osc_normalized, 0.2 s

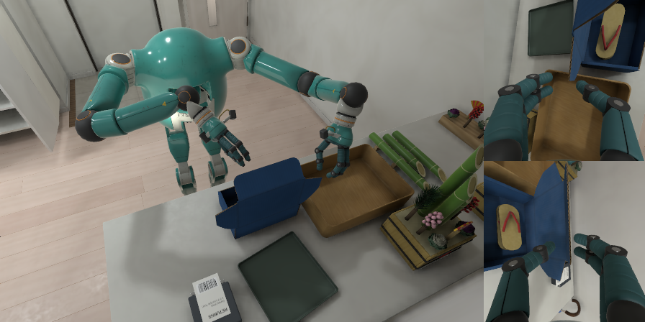R 603 69 297, 70 47 -54, 59 6 81, 28, tips 0 -23 146, 12 22 147, -12 22 147. L 672 328 234, 37 -35 -86, -93 -20 -32, 36, tips 0 27 146, 12 -26 147, -12 -26 147. Base. Camera 1093 -94 897, -61 21 -76, 31 95 1

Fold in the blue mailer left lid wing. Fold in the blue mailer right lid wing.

[0.048, -0.187, 0.015, 0.039, 0.141, -0.021, 0.43, 0.000, -0.023, 0.000, 0.000, 0.022, -0.002, 0.000, 0.030, 0.002, 0.000, 0.000, 0.000, 0.000, 0.000, 0.000, 0.44, 0.000, 0.000, 0.000, 0.000, 0.000, 0.000, 0.000, 0.000, 0.000, 0.000, 0.000, 0.000]
